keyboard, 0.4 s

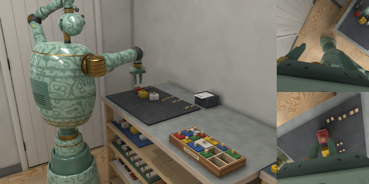R -8 587 1815, 1 100 -1, 94 -1 34, 29. L -459 195 1775, 6 100 7, 78 0 -63, 110. Base. Camera 680, 0 34 94, 100 1 0

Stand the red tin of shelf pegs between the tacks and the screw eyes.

R> d2 f11 i1 e1
